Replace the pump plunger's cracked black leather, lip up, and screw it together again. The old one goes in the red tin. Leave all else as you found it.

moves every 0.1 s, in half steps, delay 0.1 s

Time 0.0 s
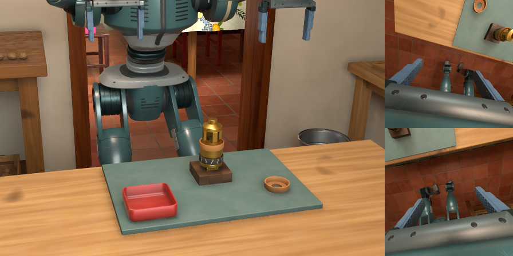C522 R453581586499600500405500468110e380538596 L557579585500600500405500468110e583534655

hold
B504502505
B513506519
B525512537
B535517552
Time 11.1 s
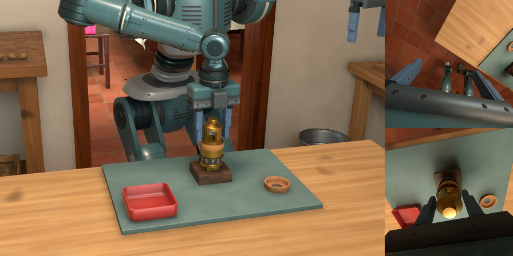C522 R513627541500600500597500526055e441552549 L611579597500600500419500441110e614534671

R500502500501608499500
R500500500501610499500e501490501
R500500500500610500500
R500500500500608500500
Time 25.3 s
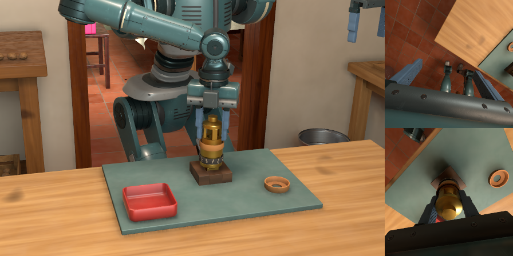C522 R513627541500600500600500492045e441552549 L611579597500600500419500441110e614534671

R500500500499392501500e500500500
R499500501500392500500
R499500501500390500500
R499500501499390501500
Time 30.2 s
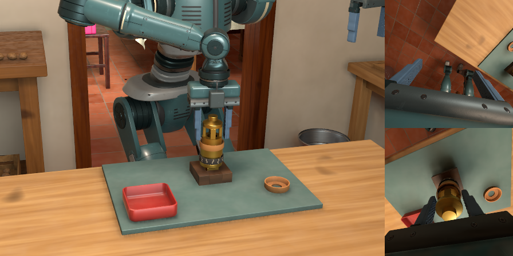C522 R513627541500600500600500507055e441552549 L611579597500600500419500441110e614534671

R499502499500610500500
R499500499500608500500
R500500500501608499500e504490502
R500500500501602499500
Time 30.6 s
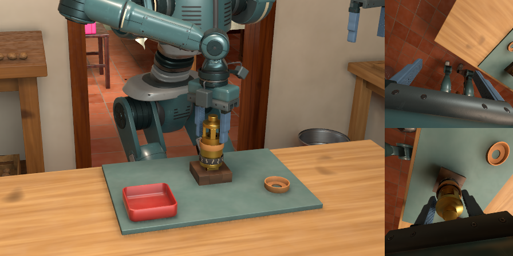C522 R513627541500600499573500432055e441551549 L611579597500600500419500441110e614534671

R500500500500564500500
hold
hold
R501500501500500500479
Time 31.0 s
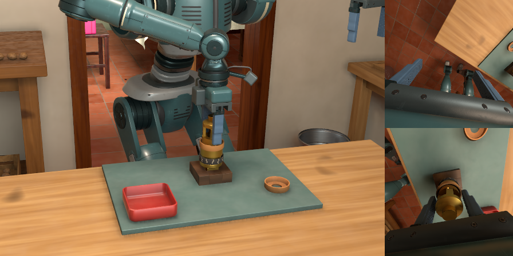C522 R513627541500600499533499406055e441550549 L611579597500600500419500441110e614534671

hold
hold
hold
R500500500500492500500
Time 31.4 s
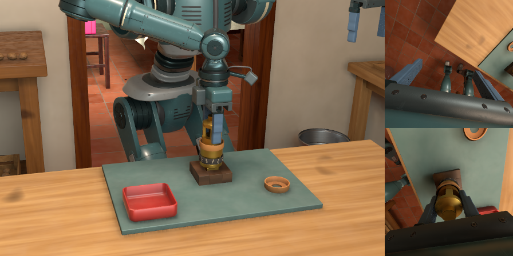C522 R513627541500600499533499406045e441550549 L611579597500600500419500441110e614534671

R500500500500454500500
R500500500500414500500
R499500501500396500500
R499500501500392500500e500502500
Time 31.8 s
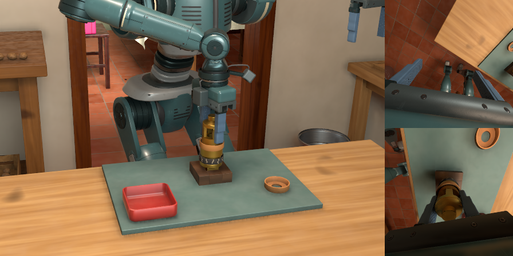C522 R513627541500600500562500421045e441551549 L611579597500600500419500441110e614534671

R499500501499390501500
R499500501499390501500
R499500501499392501500
R500500500499392501500
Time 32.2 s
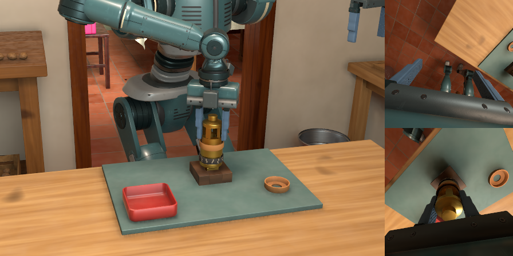C522 R513627541500600500600500491045e441552549 L611579597500600500419500441110e614535671

R500500500499392501500e500498500
R500500500499392501500
R500500500499392501500
R499500499499392501500
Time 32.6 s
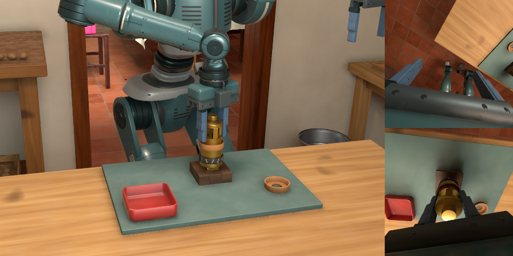C522 R513627542500600500575500566045e441553549 L611579597500600500419500441110e614534671

R499500499499390501500
R500500500499390499500e496498501
R500500500499392499500
R500500500497392500500
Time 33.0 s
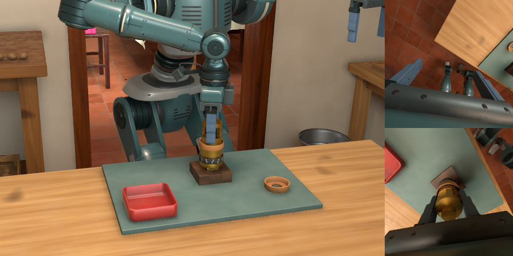C522 R513626542500600501504499600045e440554549 L611579597500600500419500441110e614534671

R500500500497392500500
R500500500499392499500
R500500500500392500500e497500500
R500498500500390500500
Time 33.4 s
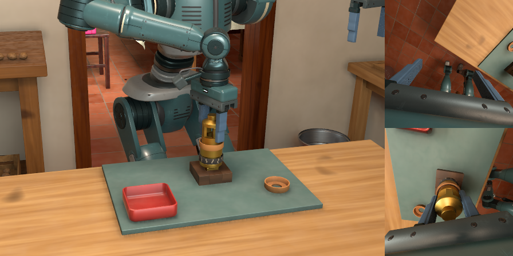C522 R513626542500600500430500572045e440555549 L611579597500600500419499441110e614535671

R500498500499390499500
R500496500499392499500
R500496500499392499500e499496501
R501494499500392500500
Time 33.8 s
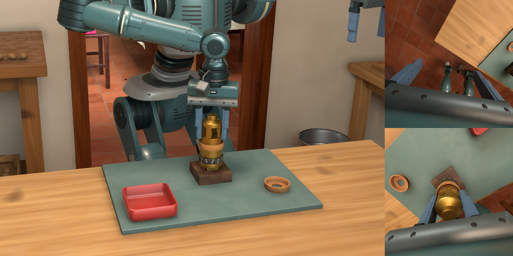C522 R513626541500600500400500498045e440556548 L611579597500600500419500441110e614534671

R503494500500392500500
R501492501499390499500
R501490501499390499500
R500494500499400501500e500498500
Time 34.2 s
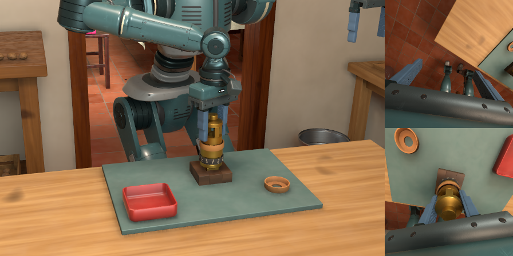C522 R513626541500600500433500426045e439556548 L611579597500600500419500441110e614534671

R500498500499438501500
R500498500500478500500
hold
R500498500500500500500
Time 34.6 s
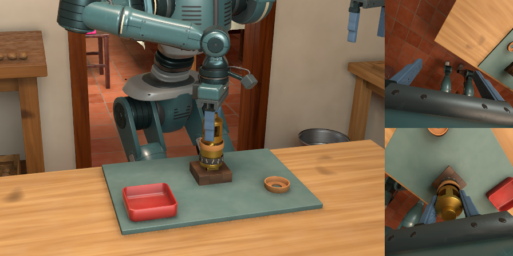C522 R513625541500600500475500403045e439556548 L611579597500600500419500441110e614534671

R501496501500502500500
R511486506500514500500
R526478514500528500500
R551480524500532500500
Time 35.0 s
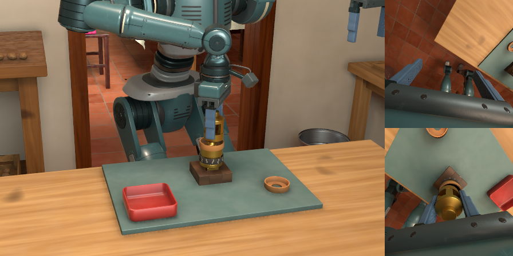C522 R515624542500600500468500405045e440556548 L611579597500600500419500441110e614534671

R569494532500534500500
R579516537500534500500
R579536537500534500500e585508499
R569556532501534499500e578514503
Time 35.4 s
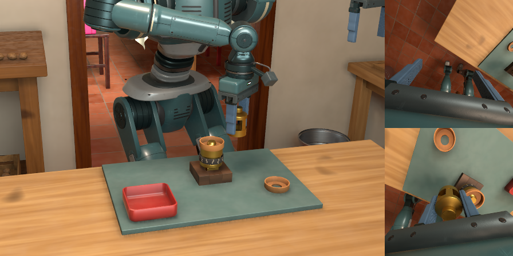C522 R530625549499600500445500417045e454555547 L611579597500600500419500441110e614534671

R554570524500534497500e562528503
R532576514499532499500
R512572505499532499500
R503558500500534500500
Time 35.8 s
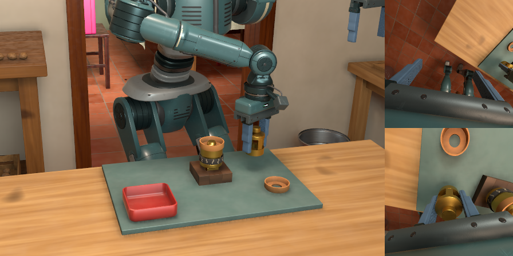C522 R540640554500600500426500433045e468561548 L611579597500600500419500441110e614535671

R500538500500534500500
R500520500500534500500
R500510500500530500500
R500504500501518499500
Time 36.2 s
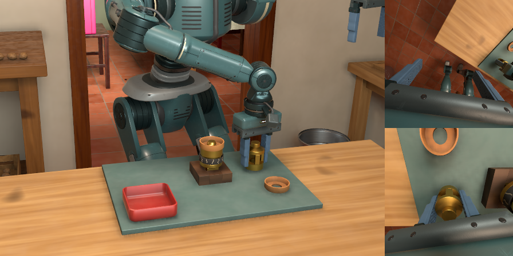C522 R540648554499600500411499454045e470566548 L611579597500600500419500441110e614535671

hold
hold
hold
R499500499499500501517
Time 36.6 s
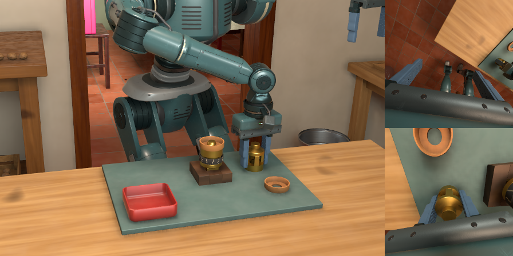C522 R540649554500600501409500459045e470566548 L611579597500600500419500441110e614535671

hold
hold
hold
R499490501
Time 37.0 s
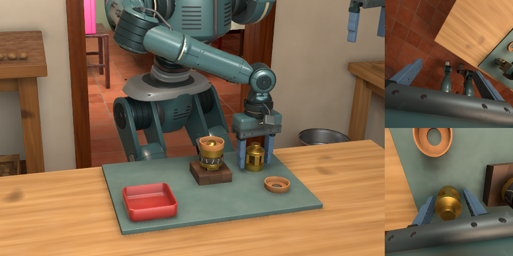C522 R540649554499600500409499459062e470566548 L611579597500600500419500441110e614535671

R500470503
R501446501
R500424500
R488414495501500499508
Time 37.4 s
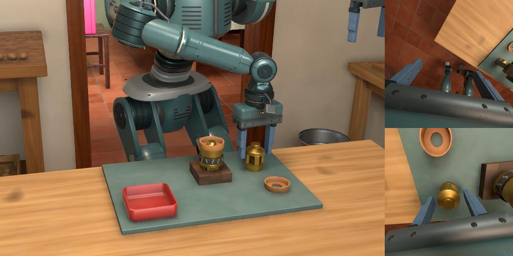C522 R540640554500600500409500459062e469563548 L611579597500600500419500441110e614535671

R468414486e456452499
R445432474500500500500
R423456465
R413480460
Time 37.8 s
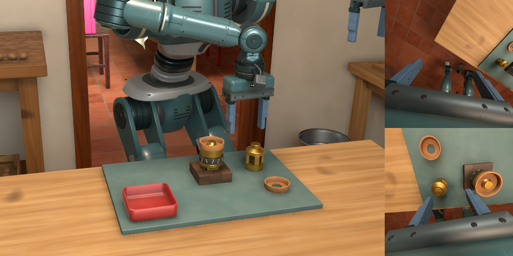C522 R531624550500600500409500459070e460554547 L611579597499600500419499441110e614535671

R416496460
R432510470
R456520481
R477518489
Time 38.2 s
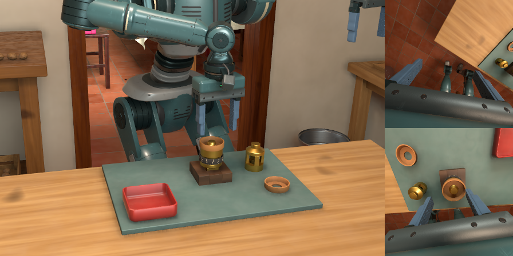C522 R515624542500600500409500459070e442555548 L611579597500600500419499441110e614535671

hold
R500502500
hold
hold
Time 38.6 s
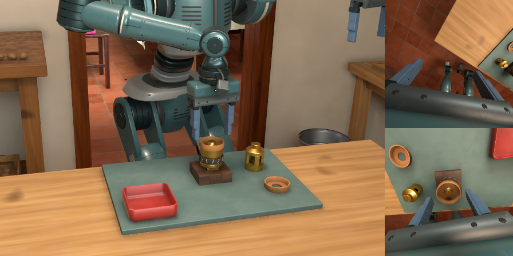C522 R513625542500600500409500459070e439556549 L611579597500600500419499441110e614535671

hold
R500514500
R501528499
R501528499
R500516500
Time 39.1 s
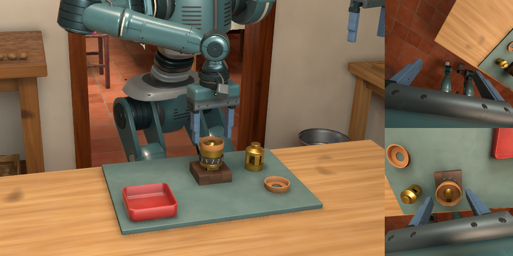C522 R513628541500600500409500459070e440557548 L611579597500600500419500441110e614535671

R500506500
R500502500
R500500500500500500482
hold
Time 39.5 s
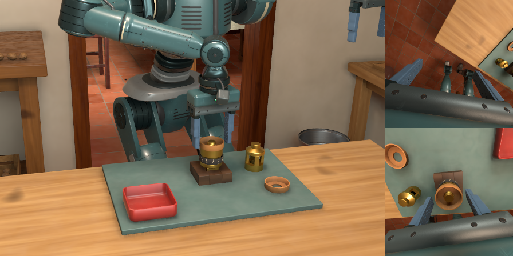C522 R513631541500600500409500459070e440558548 L611579597500600500419500441110e614535671

R500500500
hold
hold
R500500500500500500497
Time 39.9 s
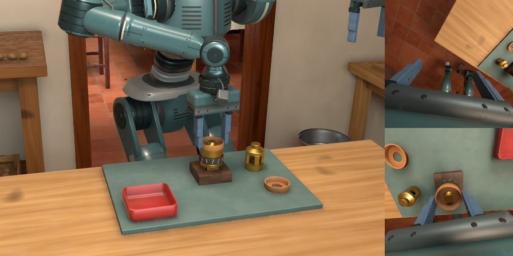C522 R513631541500600500409500459054e440558548 L611579597500600500419500441110e614535671

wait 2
R500480500
R500460494e500478503
R506456471
R514466441
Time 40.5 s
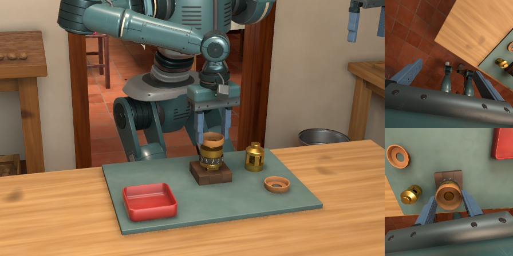C522 R513626541500600500409500459054e440556548 L611579597500600500419500441110e614534671

R520498417
R520530406
R519560413
R516578429
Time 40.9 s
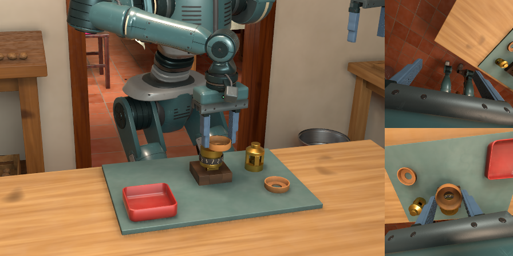C522 R517625525500600501409500459054e446557547 L611579597500600500419500441110e614534671

R512586451
R507582469
R504566483
R502544493
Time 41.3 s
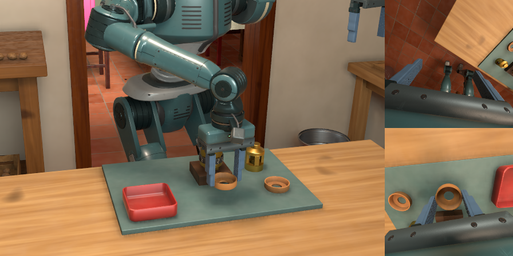C522 R519643513500600501409500459054e455566546 L611579597500600500419500441110e614534671

R501526499
R500516500
hold
hold
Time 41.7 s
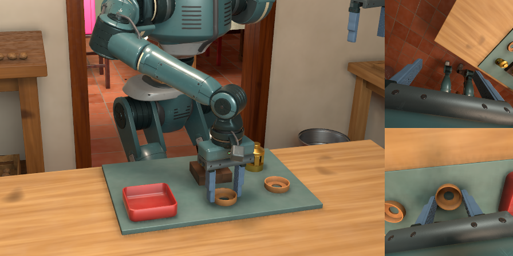C522 R520649513500600500409500459054e457570546 L611579597500600500419500441110e614534671

hold
R500500500500500500516
hold
hold
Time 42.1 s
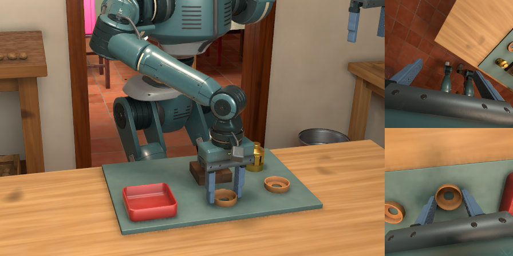C522 R520650513500600500409500459060e457570546 L611579597500600500419500441110e614534671

hold
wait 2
R499490501
R500474503e494478500
R498454510
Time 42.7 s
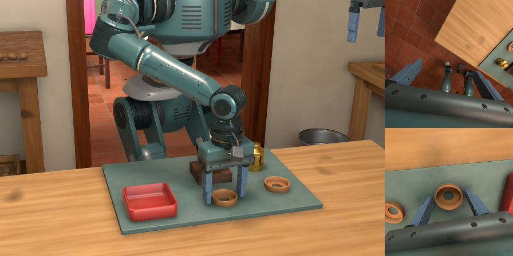C522 R519649513500600500409500459070e457570546 L611579597500600500419500441110e614534671

R496440520
R491434532
R488432549
R485438564
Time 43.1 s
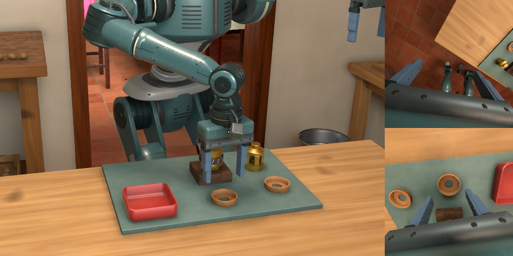C522 R519637517500600500409500459070e452562546 L611579597500600500419500441110e614534671

R484446571
R483460574
R483476574
R485492562
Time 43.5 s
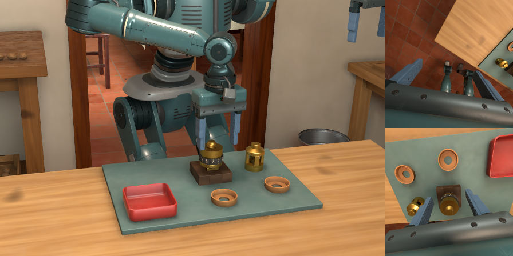C522 R515625532500600499409500459070e443556548 L611579597499600500419499441110e614534671

R491506541
R496512522
hold
hold
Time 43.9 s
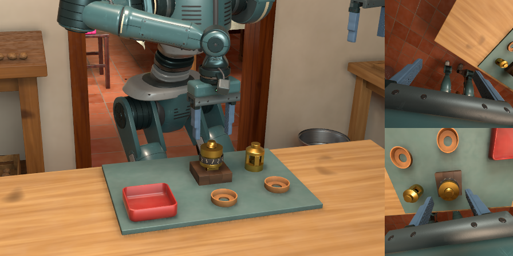C522 R513625541500600500409500459070e440556548 L611579597500600500419499441110e614534671

hold
hold
R500516500e503498500
R499532501
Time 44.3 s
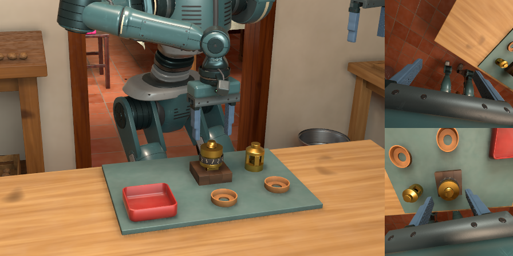C522 R513626541500600500409500459070e440556548 L611579597500600500419500441110e614534671

R500540500
R500540500
R500530500
R500518500
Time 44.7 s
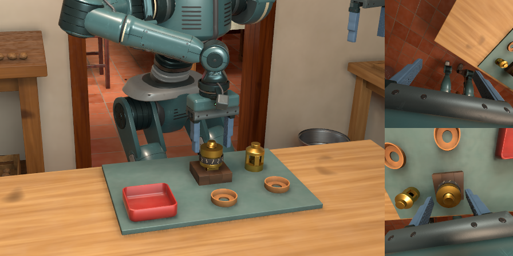C522 R513634542500600500409500459070e441559548 L611579597500600500419500441110e614535671

R501508499
hold
hold
R500500500500500500470
hold
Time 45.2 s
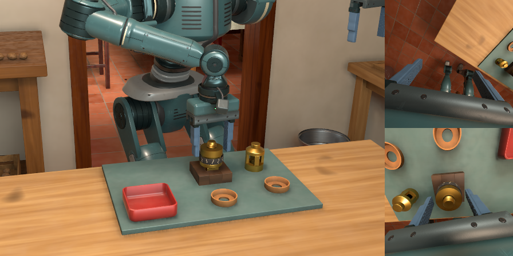C522 R513636541500600500409500459070e441560548 L611579597500600500419500441110e614535671

hold
hold
hold
hold
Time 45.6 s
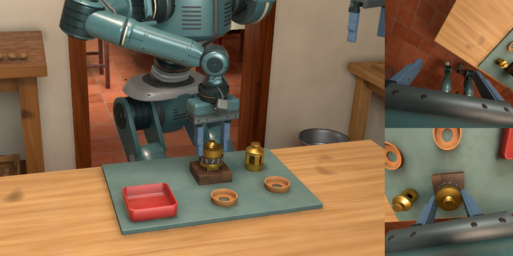C522 R513636541500600500409500459052e441560548 L611579597500600500419500441110e614535671

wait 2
R499478501
R499454501
R499428499
R492416500
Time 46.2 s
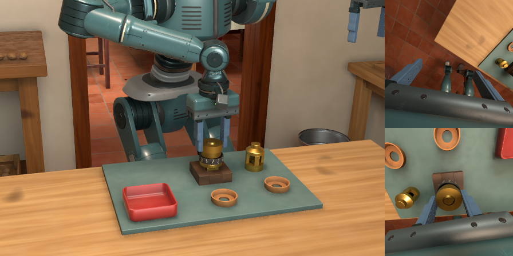C522 R513631541500600500409500459051e440558548 L611579597500600500419500441110e614535671

R457434491
R422468482e425496522
R405508478e416512527
R408538478e423522529
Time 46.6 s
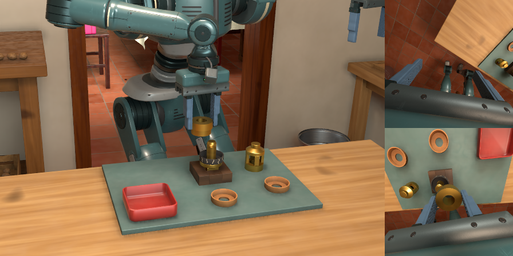C522 R504619539500600500409500459051e430555551 L611579597499600500419499441110e614534671

R422566482
R438580485
R459584491
R482580495
